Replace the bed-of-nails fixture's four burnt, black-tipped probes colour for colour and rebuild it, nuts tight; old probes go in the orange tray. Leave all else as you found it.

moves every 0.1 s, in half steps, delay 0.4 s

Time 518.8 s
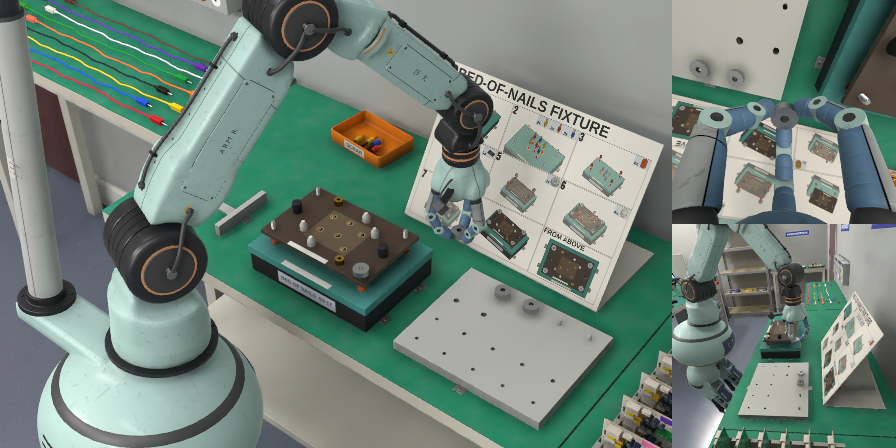C539 R526783594500600499422501563022t500481646i517510646m483510646e469662561

R394498575499398502500
R394498575500408503500
R394500575502416501500
R403506569502430501500
R419514559500446503500
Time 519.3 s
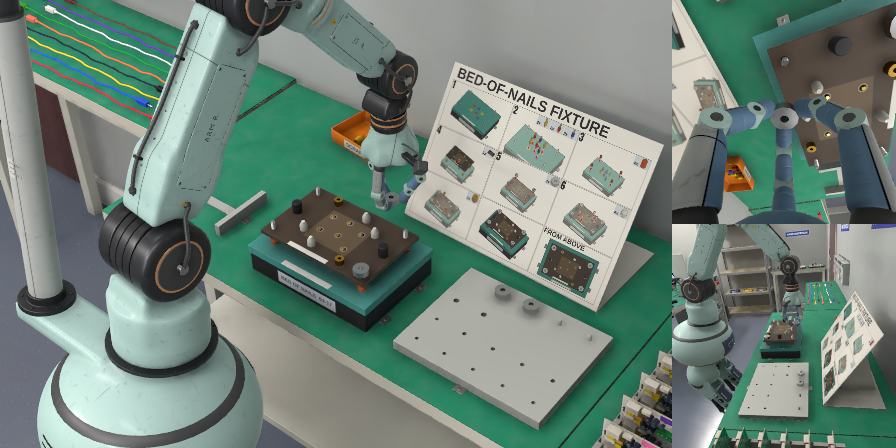C539 R501781612501600499402501479022t500481646i517510646m483510646e456658567

R448522538500466503500
R475526519502482501500
R491518505
hold
hold
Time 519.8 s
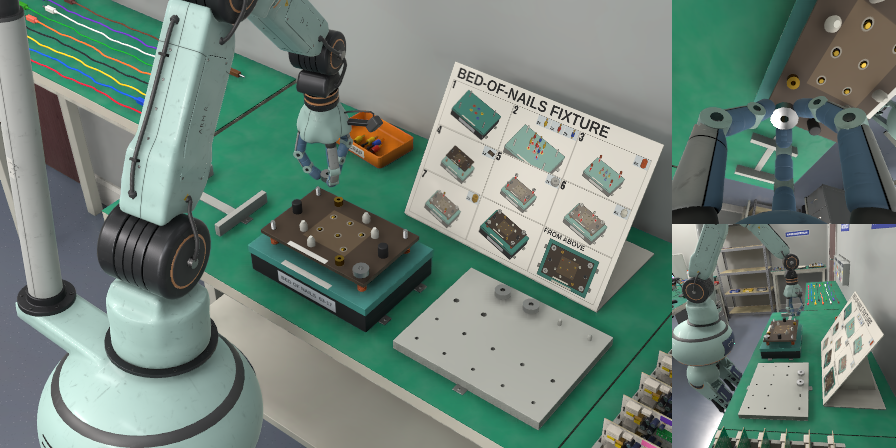C539 R476782629500600499436500423022t500481646i517510646m483510646e449659574

hold
R502504501
R502510501
R502512501
R502512501
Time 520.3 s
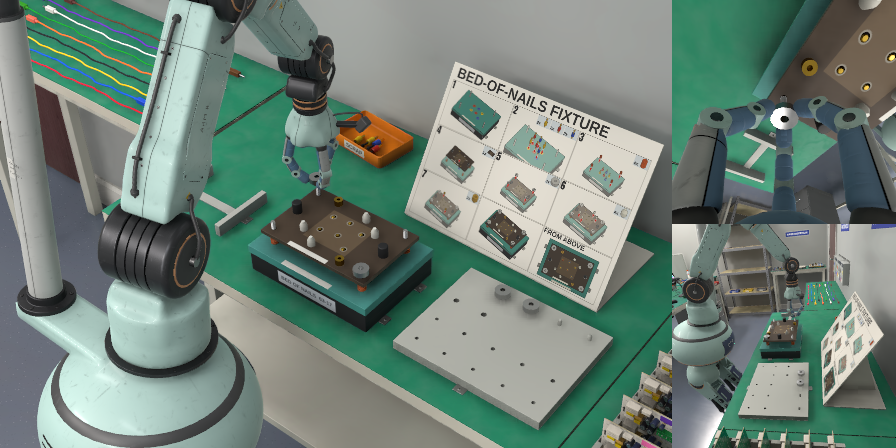C539 R474786631500600500440500420022t500481646i517510646m483510646e449660576

R500510500
R500510500
hold
hold
Ri493495497m508497497
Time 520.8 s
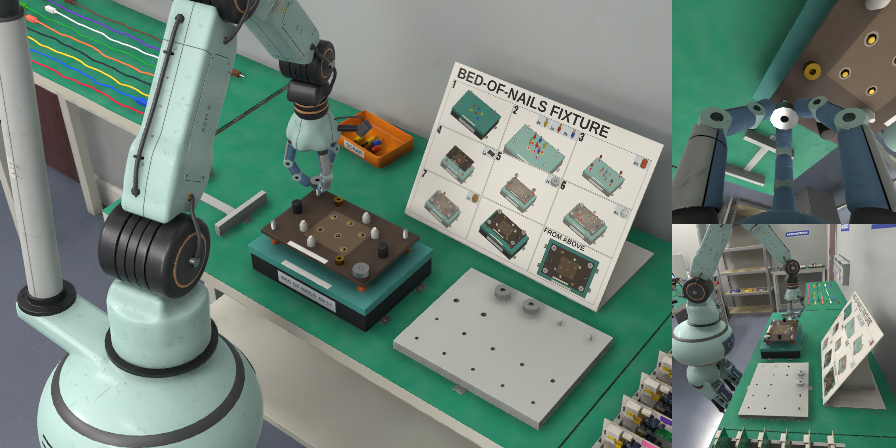C539 R474788631500600500440500420022t500481646i517510646m483510646e450661577

hold
R500500500
R500504500
R498508499500502500500
R498508499500504500500
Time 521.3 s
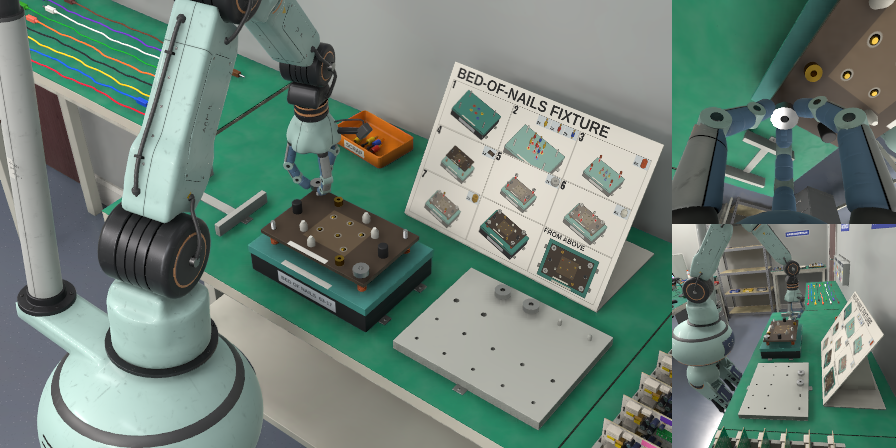C539 R474789631500600500440500420022t500481646i517509646m484510646e450661578

R500508500500514500500
R501504498500554500500
R501502498500596500500
R500500497500616500500
R500500497500620500500
